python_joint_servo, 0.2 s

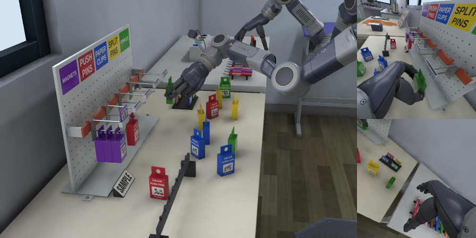R joints 66 46 -50 114 42 -98 10, 462 -324 982, 0 0 -100, 100 0 0, 96, tips 15 -12 123, 21 106 124, 4 106 125, -13 107 122, -28 104 102. L joints -13 56 -37 47 -26 -90 142, 702 86 924, 71 0 -70, 0 -100 0, 39, tips 15 -18 124, 24 -73 126, 7 -73 125, -10 -42 57, -22 -41 52. Torso joints 569. Base. Camera 385 1330 1388, 21 -89 -40, -98 -22 -3
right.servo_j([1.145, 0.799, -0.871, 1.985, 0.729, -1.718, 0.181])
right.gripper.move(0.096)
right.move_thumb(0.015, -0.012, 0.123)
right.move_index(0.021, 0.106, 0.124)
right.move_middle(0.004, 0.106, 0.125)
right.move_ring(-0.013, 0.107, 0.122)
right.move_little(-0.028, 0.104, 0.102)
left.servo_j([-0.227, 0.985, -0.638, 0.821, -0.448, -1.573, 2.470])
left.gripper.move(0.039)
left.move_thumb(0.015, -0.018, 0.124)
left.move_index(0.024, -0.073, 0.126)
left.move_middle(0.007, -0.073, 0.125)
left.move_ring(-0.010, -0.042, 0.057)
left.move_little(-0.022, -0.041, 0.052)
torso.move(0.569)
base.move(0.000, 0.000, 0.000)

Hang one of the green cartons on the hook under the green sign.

right.servo_j([1.145, 0.799, -0.870, 1.984, 0.729, -1.718, 0.181])
left.servo_j([-0.224, 0.982, -0.638, 0.823, -0.449, -1.568, 2.469])
left.gripper.move(0.025)
left.move_thumb(0.016, -0.026, 0.123)
left.move_index(0.023, -0.069, 0.124)
left.move_middle(0.007, -0.069, 0.124)
left.move_ring(-0.010, -0.043, 0.057)
left.move_little(-0.021, -0.041, 0.052)
